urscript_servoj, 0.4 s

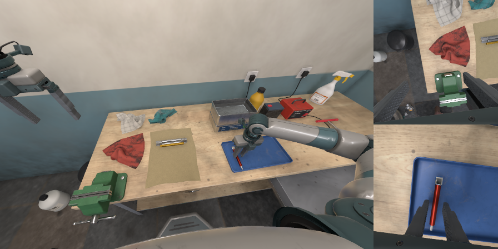R joints 47 66 -69 126 65 -85 58, 431 -350 939, 0 0 -100, 1 -100 0, 32. L joints 121 66 -106 110 -74 97 -137, 513 414 1261, 0 0 -100, 0 -100 0, 128. Torso joints 857. Base. Head -8 48. Camera 133 -11 1580, 66 -9 -75, -14 -99 0
servoj([0.8282, 1.1522, -1.2104, 2.2030, 1.1424, -1.4753, 1.0089]) # right
rq_move(191) # right
servoj([2.1184, 1.1580, -1.8573, 1.9279, -1.2934, 1.6988, -2.3841]) # left
rq_move(0) # left
set_torso([0.857])
set_base([0.000, 0.000, 0.0000])
set_head([-0.1401, 0.8391])

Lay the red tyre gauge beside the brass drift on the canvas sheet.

servoj([0.8208, 1.1451, -1.2497, 2.1832, 1.1090, -1.4369, 1.0110]) # right
